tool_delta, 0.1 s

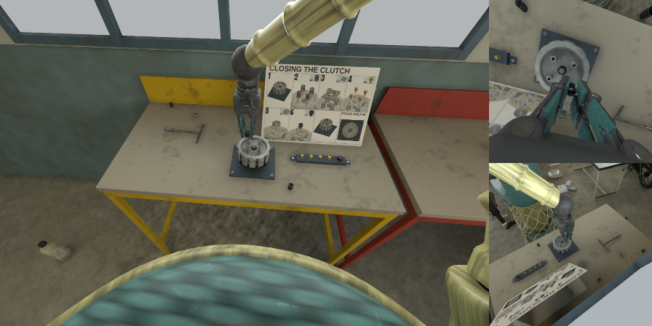R 10 488 551, 1 100 0, -100 1 9, 16. Base. Camera 637, 0 77 63, 100 0 0

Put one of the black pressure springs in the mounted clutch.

R500497501499500499491 B500500500
